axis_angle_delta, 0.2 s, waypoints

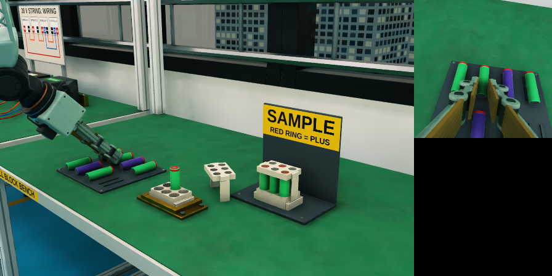R 669 -710 840, -1 -71 -71, -100 0 0, 20. Camera -346 -86 1231, 69 -67 -29, -70 -71 -2

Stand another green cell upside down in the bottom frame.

position: -0.1 0.1 0.9; rotation: 0.52 -0.80 0.30 0.1; gripper: 1.4
